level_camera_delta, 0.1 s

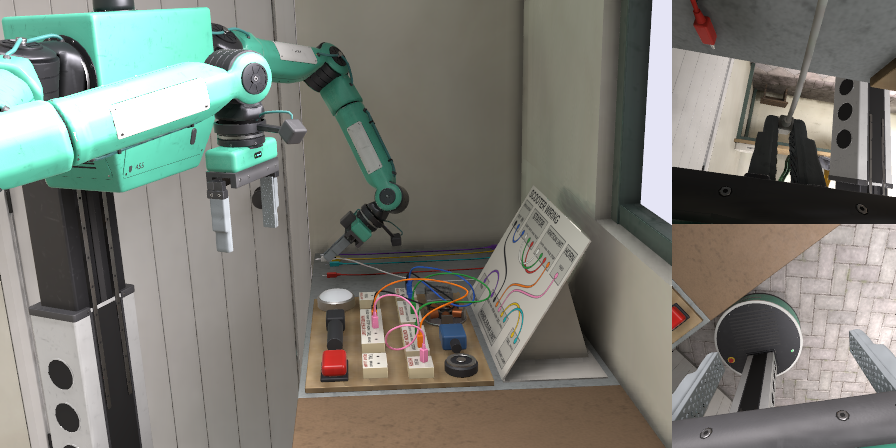R -136 296 1028, -1 100 0, -43 0 -90, 110. L -46 595 1816, -76 65 1, -2 0 -100, 11. Base. Camera 671, -1 27 96, 100 5 0

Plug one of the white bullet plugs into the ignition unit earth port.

R500500500500500500500 L480442483500500501489 B500500500
